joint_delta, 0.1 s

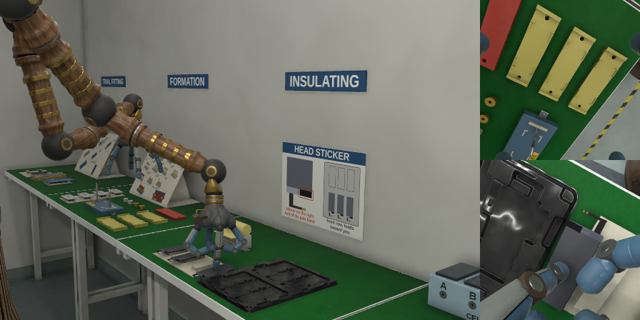R joints -55 48 107 73 -64 -62 -116, 621 -224 37, -4 -20 -98, 2 98 -20, 14, tips 0 1 179, 34 0 132, 0 34 132, -34 0 132. L joints -38 10 75 112 -10 -115 49, 479 470 222, 0 0 -100, 0 -100 0, 195, tips 0 110 179, 110 0 179, 0 -110 179, -110 0 179. Torso joints 633. Camera 168 -1693 591, 34 93 -15, 94 -34 0

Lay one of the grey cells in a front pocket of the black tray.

R478495540568588480335501t500499500i500500500m500500500r500500500 L500500500499501501500500
